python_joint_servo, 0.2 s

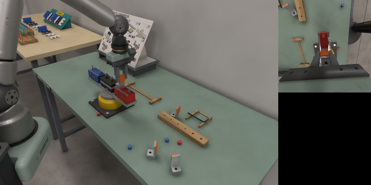R joints 15 23 -50 112 22 54 62, 288 -374 998, 0 0 -100, -67 74 0, 29. Torso joints 511. Base. Camera -528 -466 1433, 85 2 -53, 2 -100 0
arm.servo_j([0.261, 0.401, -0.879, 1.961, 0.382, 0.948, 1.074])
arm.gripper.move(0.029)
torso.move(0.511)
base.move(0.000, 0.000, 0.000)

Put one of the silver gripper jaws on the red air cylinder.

arm.gripper.move(0.044)
